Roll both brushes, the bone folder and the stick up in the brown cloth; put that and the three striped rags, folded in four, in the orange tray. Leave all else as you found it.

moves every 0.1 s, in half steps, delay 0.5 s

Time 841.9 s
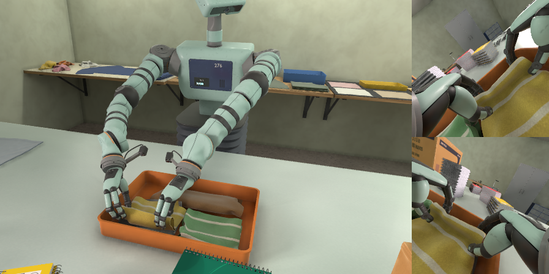C522 R450605389539587469483474405025t512521604i518558605m503558605e426557496 L475605382477595480530527591025t512479604i518442605m503442605e537535461

R503484501492500501500 L501484497492500501500
R500480500 L501480497494502502500
R500474500496500502500 L499474498496502502500
R502470499496500502500 L499472498498500501500
R502470499 L501472497498500501500
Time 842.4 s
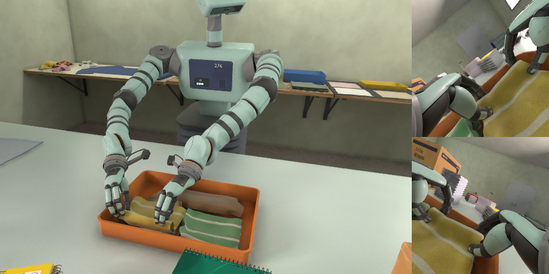C522 R449603388535582455484458411026t512520604i518559605m503558605e424562499 L475603382473590465529542586025t512480604i518441605m503442605e544539459

R501476502498500501500 L502476499498500501500
R502482504 L502482499498500501500
R502488504 L501488502
hold
hold
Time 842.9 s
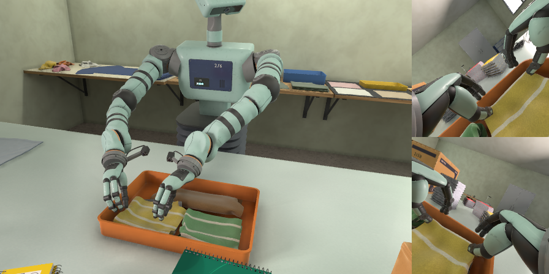C522 R449597386534581452485454412026t512520604i518559605m503558605e423562499 L474598380472588462529546584025t512480604i518441605m503442605e546538459

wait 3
R503496507
R504496509 L500496504
hold
L502496504
hold
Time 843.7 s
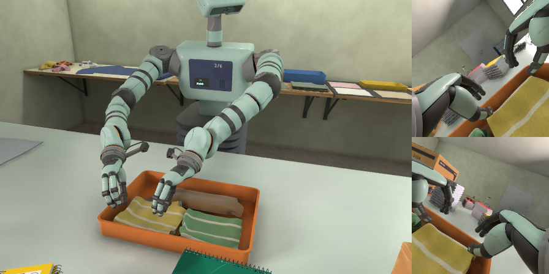C522 R449595385534580451485453413026t512520604i518559605m503558605e422560499 L474595379472588461529547584025t512480604i518441605m503442605e546536458

R502492506t500497500i500503500m500503500 L504494505t500503500i500497500m500497500
R502484510t500495500i500505500m500505500 L506484508t500505500i500495500m500495500
R501474517i500504500 L508474514502500499500i500496500e507474495
R502464525502500499500 L513464521
R503460529504500498500e472494511 L514460524504500498500
R501462530504500498500 L517462525506500498500
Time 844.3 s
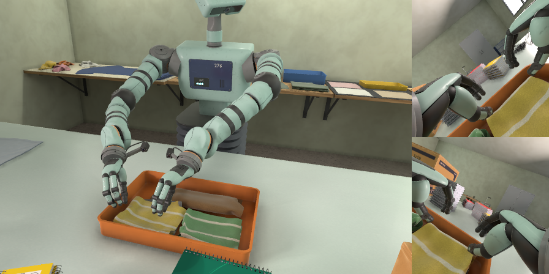C522 R449595386534581451485453413026t512520604i518559605m503558605e422561499 L474595379472588461529547584025t512480604i518441605m503442605e546536459

R502466532506498498500t500498500i500502500m500502500 L520466527506500498500t500503500i500497500m500497500
R503470538507498497500t500492500i500508500m500507500 L524470531507500497500t500507500i500492500m500492500
R505472543509500496500i500507500 L528472536510500498500i500493500
R506474545509500496500 L529474540510500498500e529458503
R503476544508500499500 L529476538510500498500
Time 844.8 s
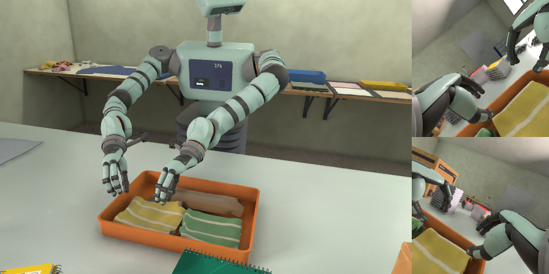C522 R449588390534581452485455412035t512516604i518563605m503563605e417562502 L476588383472588462529545584035t512484604i518437605m503437605e551528457

R504480537508498499500 L526480531508500499500
R502488527506498500500 L518486523507500497500
R501492513504500498500 L509494511
L504496505
hold
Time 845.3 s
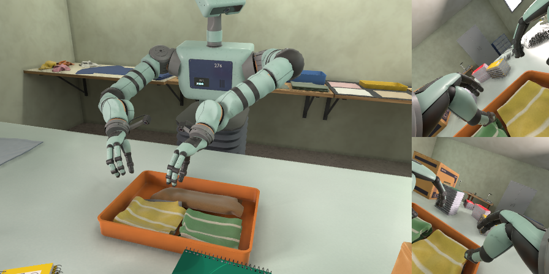C522 R449581400536583458483461409049t512509604i518570605m503570605e408562508 L483581392474591468529539587048t512491604i518430605m503430605e561517457

R502496504 L501496502
R502496504
hold
hold
R502498499
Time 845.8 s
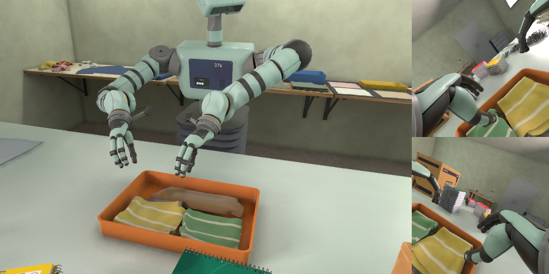C522 R450578406537585462483465408050t512508604i518570605m503570605e405562510 L487578396476593473530534589049t512491604i518430605m503429605e565512458

R501498497 L500498500
R500496500
hold
hold
hold
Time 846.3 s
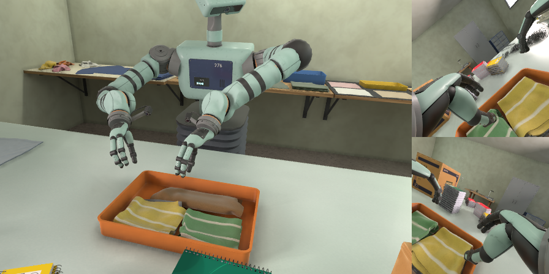C522 R450578406537585462483465408050t512508604i518570605m503570605e405562510 L487578396476593473530534589049t512491604i518430605m503429605e565511458

R502490504 L502490504e506510500
R502476504e513490499 L502474504498500501500e520526501
R502458504498500501500e521476504 L502458504e524530505
R502446506e524460505 L502446504e520524511
R502440506e525454503 L502442506e512520514
R502448504e524456501 L502450504e506512515
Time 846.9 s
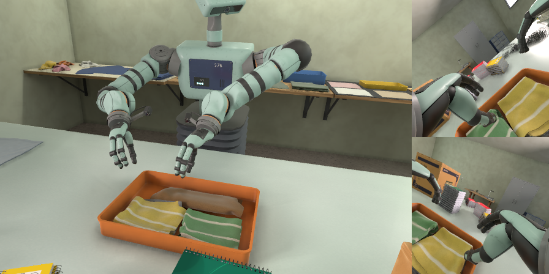C522 R450578405537585462483465408050t512508604i518570605m503570605e405561510 L486578396476593473530534589049t512491604i518430605m503429605e565512457

R500460500e522458502 L500460500e498504516
R500462500e520458502 L499462498e495504515
R501462502e520458502 L500464500e493504516
R501462502e520460502 L502464504e492508518
R501468502e523462503 L502468504e489514520
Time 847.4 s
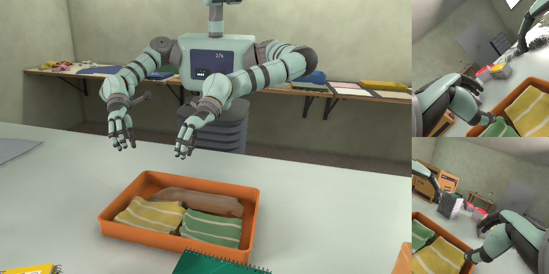C522 R450565406537584461484464408050t512508604i518570605m503570605e409554511 L487565397476593472530535589049t512491604i518430605m503429605e571516460

R501484502502500499500e523472503 L501484502500500500500e485524521
R501496502e517488499 L501498502e486528514
Re508500499 Le493518505
hold
hold
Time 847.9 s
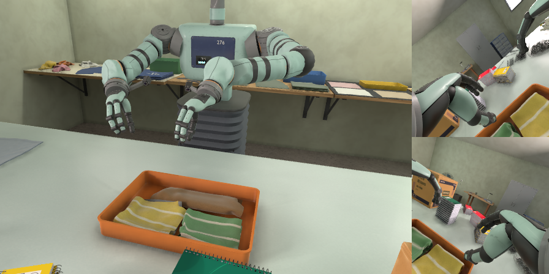C522 R450555405537584461483465408050t512508604i518570605m503570605e414542513 L486555396476593472530534589049t512491604i518430605m503429605e571517464

hold
R498494520501500502500t501496500i500504500m500505500 L511494515502500499500t501505500i500496500m500496500
R495496535503502503500t501491500i500510500m500510500 L522496528504500498500t501510500i500490500m500491500
R492496549506502504500t500491500 L530496537506500498500t500510500m500491500
R489498558509502505500i500506500 L538498545507500497500
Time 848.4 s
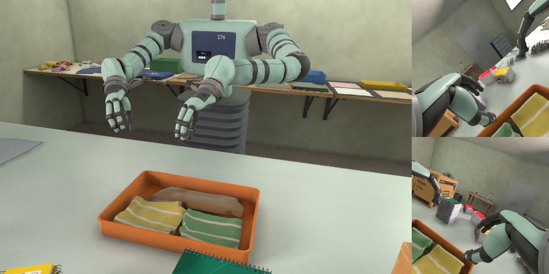C522 R450555405537585462483466407050t512508604i518570605m503570605e417539514 L487555396476593473530534589049t512491604i518430605m503429605e569521467

R489500567511502506500 L543500552507500497500
R487502573513502505500t500499500 L547502556509500496500t500501500
R485502573513502505500 L548502558511500495500
R485502573511500506500 L548502558511500495500
R486504571511500506500 L546502555508500494500
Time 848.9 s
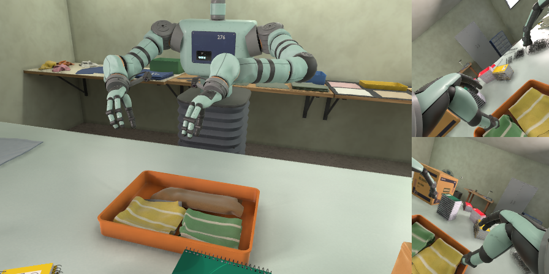C522 R448555413534587464483468407067t513500605i518579605m503579606e413542518 L492555402477594475530531590067t513500604i518421605m503421606e575522468

R487504568512502504500t500497500i500503500m500503500 L545504553508500494500t500502500i500497500m500498500e545486514
R486506571512502504500t500493499i500507499m500508500 L547508556511500495500t500507500i500493500m500492500
R486508575513500505500 L550508557513500495500i500493500
R485510580515500505500 L553510560512500493500
R483512580517500504500 L553512560512500493500
